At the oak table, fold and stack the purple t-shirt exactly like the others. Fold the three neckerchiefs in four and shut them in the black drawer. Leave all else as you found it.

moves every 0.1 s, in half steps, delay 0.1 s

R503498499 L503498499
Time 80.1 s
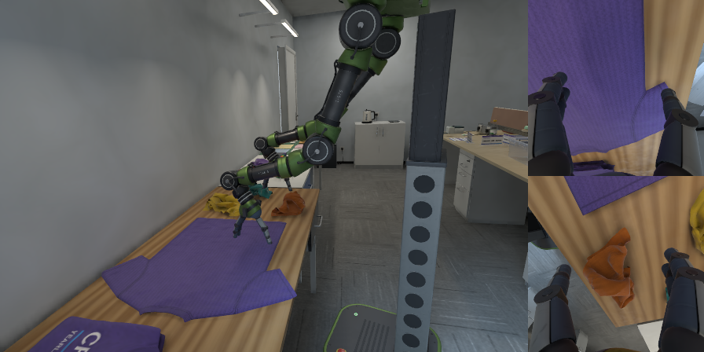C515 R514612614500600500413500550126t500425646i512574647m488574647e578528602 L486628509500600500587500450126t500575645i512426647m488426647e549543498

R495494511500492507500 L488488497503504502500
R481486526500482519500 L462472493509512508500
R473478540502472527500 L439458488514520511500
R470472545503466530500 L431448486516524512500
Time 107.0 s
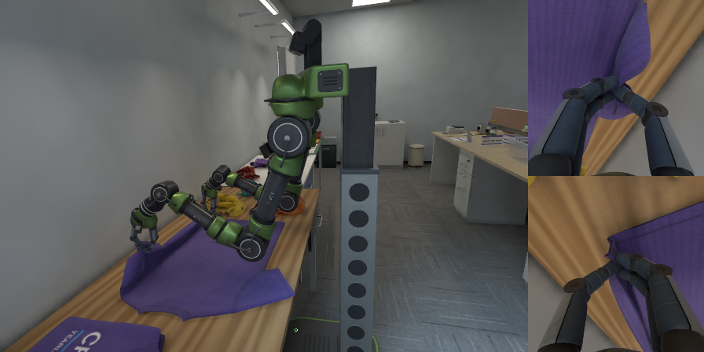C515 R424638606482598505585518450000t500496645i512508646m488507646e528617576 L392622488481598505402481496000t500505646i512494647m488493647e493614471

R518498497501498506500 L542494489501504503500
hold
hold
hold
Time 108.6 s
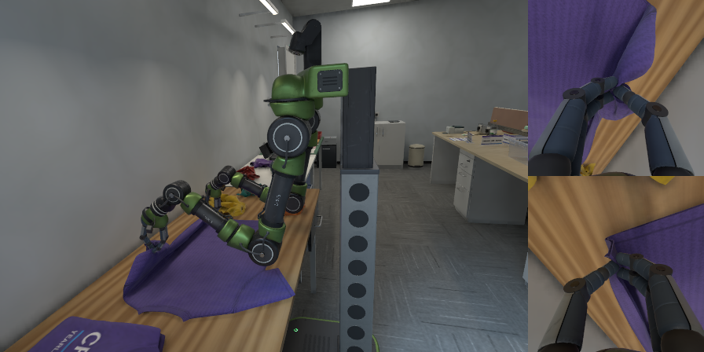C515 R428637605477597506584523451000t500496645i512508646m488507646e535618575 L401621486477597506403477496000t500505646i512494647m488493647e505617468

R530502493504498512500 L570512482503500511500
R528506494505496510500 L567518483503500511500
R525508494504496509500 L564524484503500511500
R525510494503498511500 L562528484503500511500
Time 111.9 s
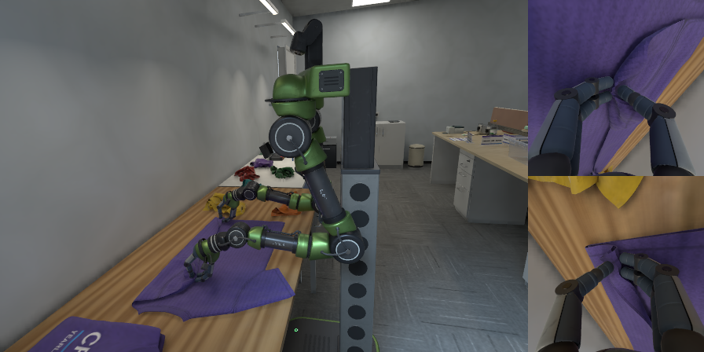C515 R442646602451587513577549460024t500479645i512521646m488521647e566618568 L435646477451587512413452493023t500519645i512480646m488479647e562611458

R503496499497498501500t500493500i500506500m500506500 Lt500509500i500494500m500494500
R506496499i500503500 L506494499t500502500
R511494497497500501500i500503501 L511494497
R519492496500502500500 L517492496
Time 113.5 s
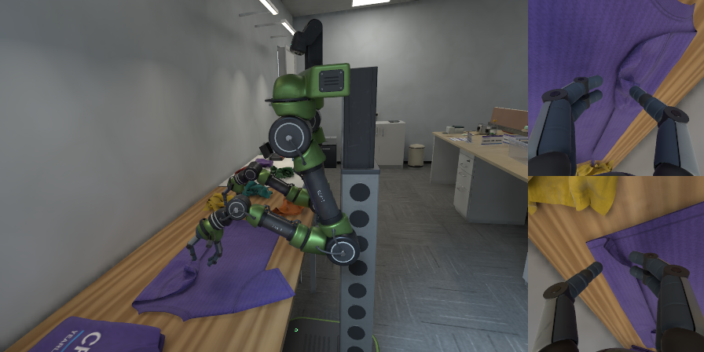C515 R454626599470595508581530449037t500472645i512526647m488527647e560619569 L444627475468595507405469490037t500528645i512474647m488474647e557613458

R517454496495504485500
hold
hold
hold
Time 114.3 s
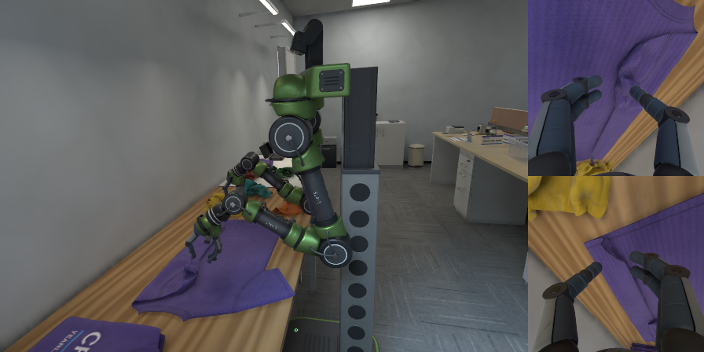C515 R456621598480598505582520447046t500468645i512531647m488531647e550619571 L442626476474596506404475491047t500532645i512469647m488469647e549616459

R474524500493500474500t500490500 L441512539494500472500i500490500m500490500
R476524501493498474500 L442512540493500470500t500504500
R478522501494498475500 L445510539493500470500
R481522500494498475500 L445510539494500472500
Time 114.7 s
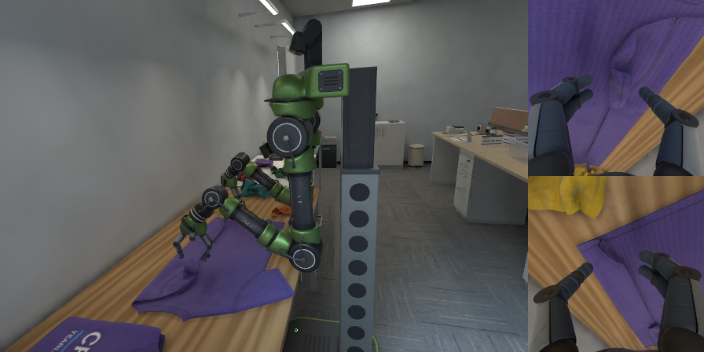C515 R451625598495600501585505447065t500458645i512540647m488540647e539619574 L432629483491600502401491492065t500542645i512459647m488459647e526619463

R481522500494500475500m500501500 L445510539494500472500
R479522499494500475500 L443510538494502472500
R478522501494500475500 L443510538495502471500
R478522501494500475500 L443512538495502471500
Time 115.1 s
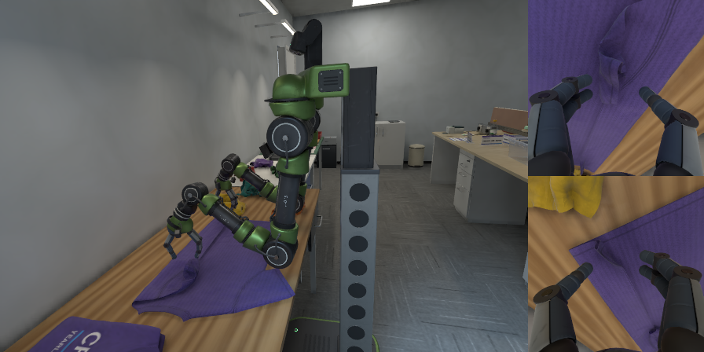C515 R448630598510599497584490447066t500458645i512541647m488541647e530617576 L423631490508600498401508493066t500542645i512459647m488459647e507618469

R478524501495500478500 L447514536494500472500
R486532500496500483500 L463524526
R491540499 L479534515498500492500
R497544501 L491542506
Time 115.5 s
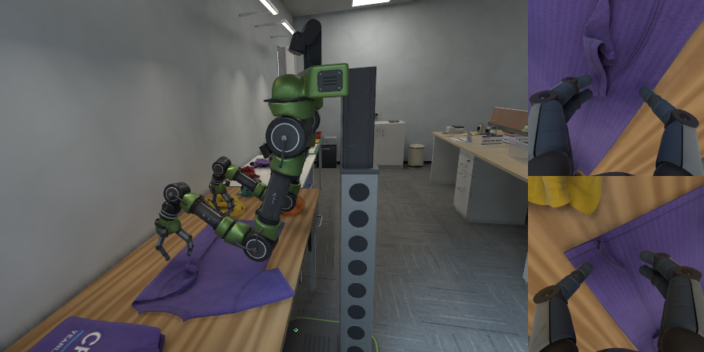C515 R445635598521598495583479448066t500458645i512541647m488541647e524616577 L416635495520598495402520492066t500542645i512459647m488459647e495615474

R498546499 L496546502
R497548501 L496550500
R497546501 L498548499
R503532499 L512532496
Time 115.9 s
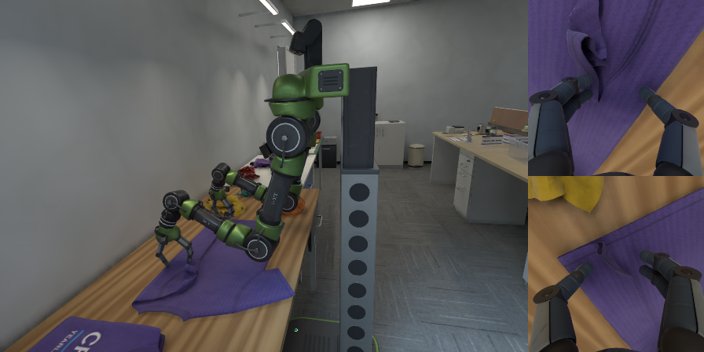C515 R444643599521598495583479448066t500458645i512541647m488541647e526616576 L415644495521598495402520492066t500542645i512459647m488459647e497615473

R513516498 L530516490
R519502496 L544504485
R522498495 L548498483
R520498494 L549498481
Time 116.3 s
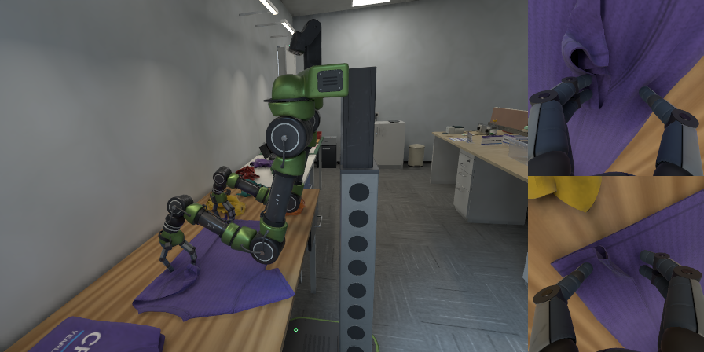C515 R446645598521598495583480448066t500458645i512541647m488541647e529617576 L420646493520598495402520492066t500542645i512459647m488459647e503617471

R520500494 L548498483
R519500496 L548500483
R519500496 L548500483
R522498495 L550498484
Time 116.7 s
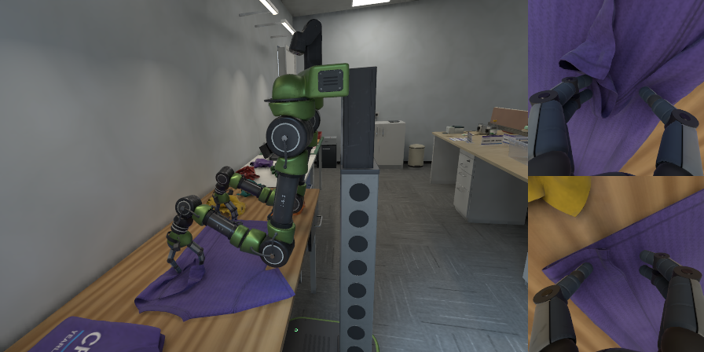C515 R449645597521598495583480448066t500458645i512541647m488541647e532618575 L428646490520598495402520492066t500542645i512459647m488459647e511618468

R522498495 L548498483
R520498494 L548498483
R519498496 L546500484
L533500488
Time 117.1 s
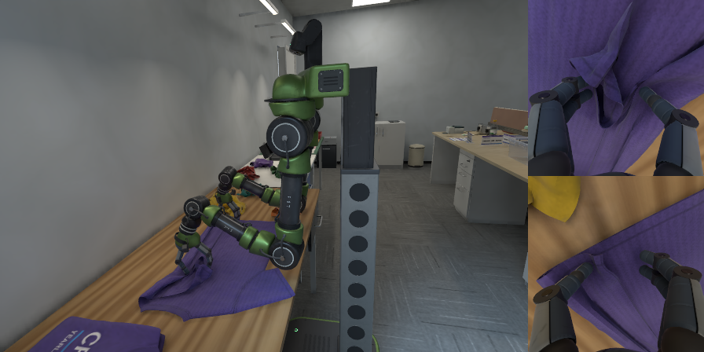C515 R453645596521598495583480448066t500458645i512541647m488541647e535618574 L436645487520598495402520492066t500542645i512459647m488459647e519619466

R508500498
hold
hold
hold
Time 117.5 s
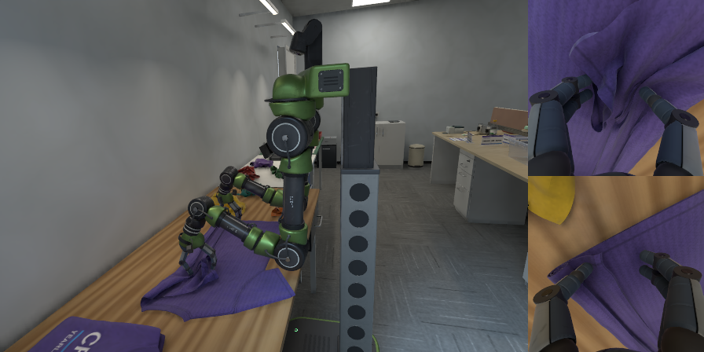C515 R454645596521598495583480448066t500458645i512541647m488541647e536618574 L438646486520598495402520492066t500542645i512459647m488459647e521619465

hold
hold
hold
Lt500500501
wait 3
R503484499501498506500t500507500i500493500m500493500 L502482501501500503500t500494500i500507500m500507500
R503468499502498508500t500512500i500488500m500488500 L502464501500500507500t500489499i500512500m500512500
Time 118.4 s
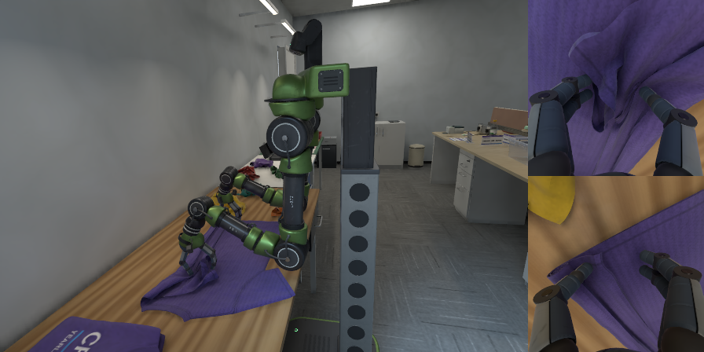C515 R454645596520598495583480448063t500459645i512539647m488540647e536618574 L438645486520598495402520492064t500541646i512460647m488460647e521619465

R503458499503498511500t500512500i500488500m500488500 L500450500503500511500t500489499i500512500m500512500
R503456499504500512500t500503499i500497499m500498499 L501448498503500511500t500494498i500504499m500504499
R500458504503502514500t500511498i500491498m500492498 L501448491503498514500t500485497i500511498m500511498
R494458510503504514500t500502500i500497500m500498500 L501448484503496514500t500478494i500517496m500517496
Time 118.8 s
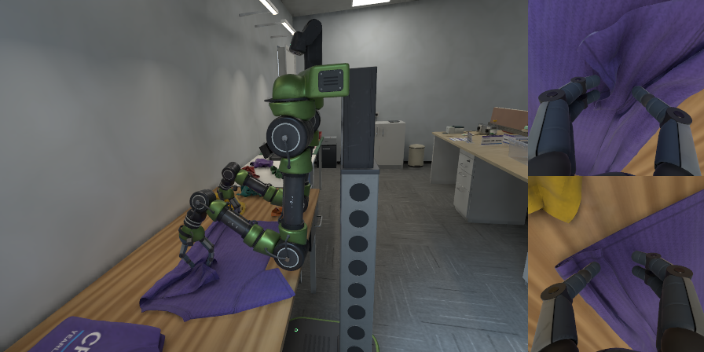C515 R453638596513599497584487448042t500470645i512529646m488530646e537619574 L438637486513599497401513492039t500528644i512472646m488472646e520619465

R490460515502504515500t500509498i500492499m500492499 L501450479503496514500t500483495i500514497m500514497
R492466514503502514500t500498501i500501501m500501501 L503458480502496513500t500509503i500494502m500494502
R496478507t500498501m500500501 L503474488502498508500m500489503
Ri500502501
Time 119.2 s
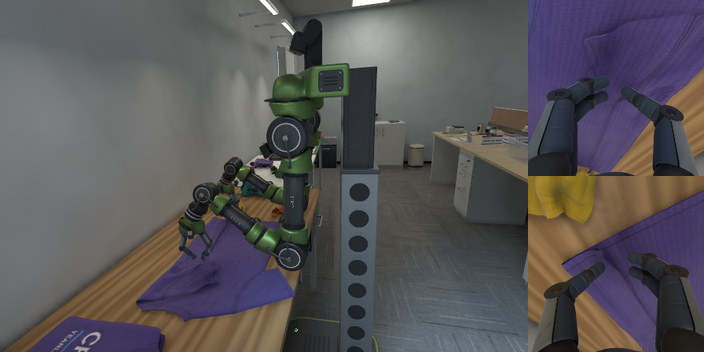C515 R452632599505600498584495446035t500474645i512526647m488526646e537618574 L438630483506600498401506490031t500524644i512476646m488476646e522619465

Ri500501500 L501496498
hold
hold
L479506511499500494500
L458512521497500489500
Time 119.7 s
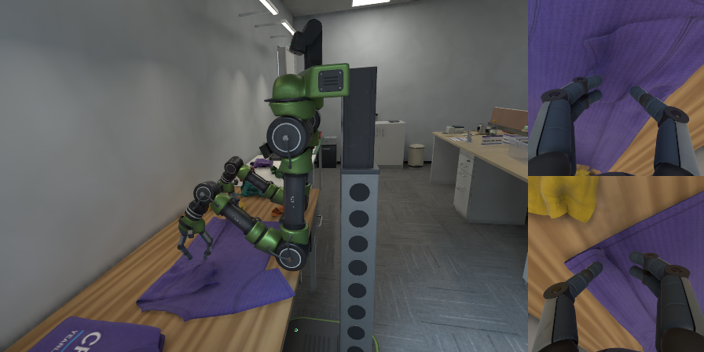C515 R452632599505600499584495446037t500472645i512526647m488526647e537618574 L438629483506600499401506490039t500529646i512472647m488473647e521619465

L440516529495498485500
L433518532496498483500
L433518532496498483500
L433516532496500483500
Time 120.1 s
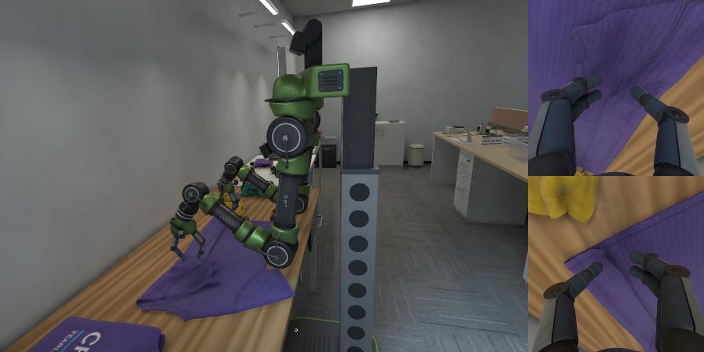C515 R452632599505600499584495446037t500472645i512526647m488526647e537618574 L428632488515599496402514489039t500529646i512472647m488473647e506618470

L434516530495500485500
L440518529497500486500
L457526520
L479532511
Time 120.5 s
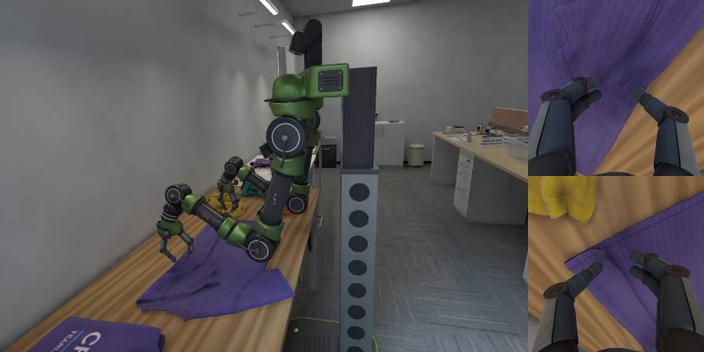C515 R452632599505600499584495446037t500472645i512527647m488526647e537618574 L417636493524597494403523489039t500529646i512472647m488473647e494614474

L495538504500500500500
L502540501
L503540499
L501538498
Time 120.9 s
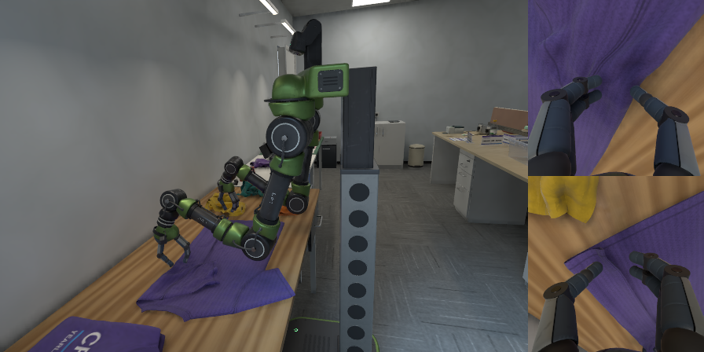C515 R452632599505600499584495446037t500472645i512527647m488526647e537618574 L415642494525597494404524489039t500529646i512472647m488473647e495615474

L494528501
L489514503
L483502504
L482500503
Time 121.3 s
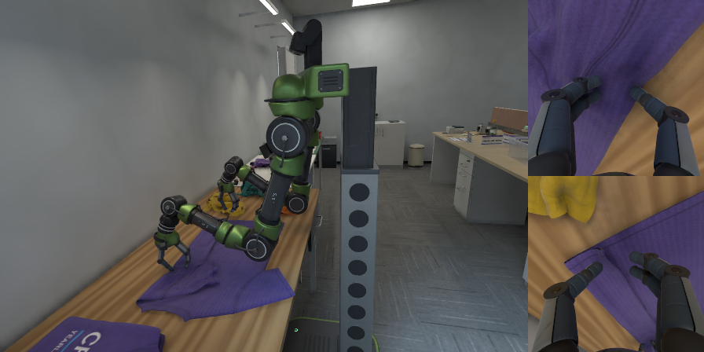C515 R452632599505600499584495446037t500472645i512527647m488526647e537618574 L414646494525597494404524489039t500529646i512472647m488473647e495614474

L481500504
L481498504
L482498506
L483496504
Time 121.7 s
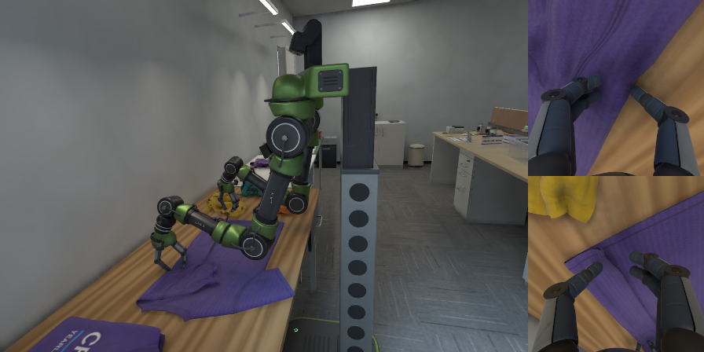C515 R452632599505600499584495446037t500472645i512527647m488526647e537618574 L410647495525597494404524489039t500529646i512472647m488473647e492613475

L489488503
L494476501
L497468501
L502464497
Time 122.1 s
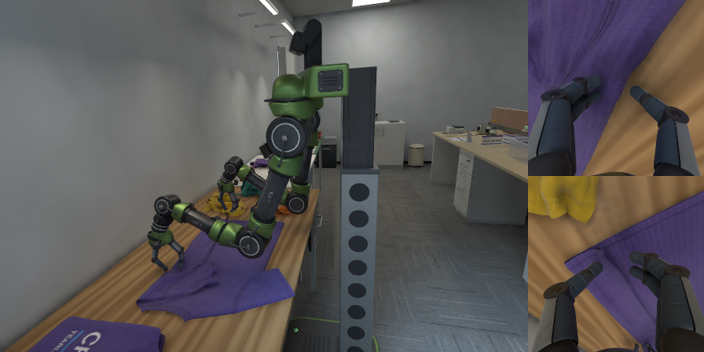C515 R452632599505600499584495446037t500472645i512527647m488526647e537618574 L408644496525597494404524489039t500529646i512472647m488473647e490612475

L509458482500496507500
L518452464503494514500
L524448449504492519500
L528446444503494521500
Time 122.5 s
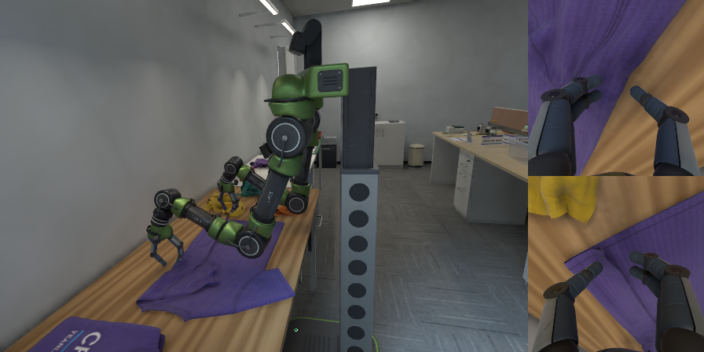C515 R452632599505600499584495446037t500472645i512527647m488526647e537618574 L410637492520598495403519487039t500529646i512472647m488473647e493614473

L529446445503494521500
L527446446503492521500
L527448446503492521500
L526450448503492518500
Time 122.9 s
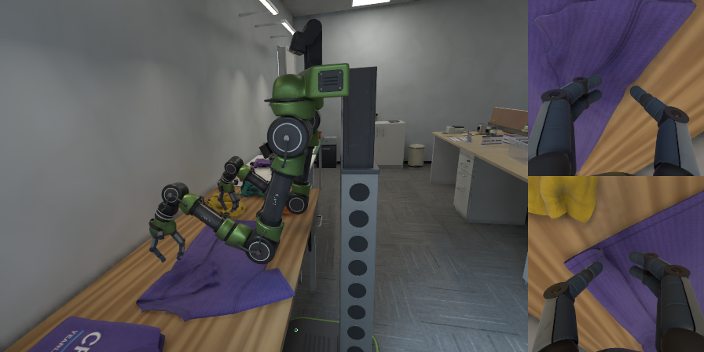C515 R452632599505600499584495446037t500472645i512527647m488526647e537618574 L414628483508600499402507483039t500529646i512472647m488473647e500616469

L520464463502496513500
hold
L504494493501500503500
hold
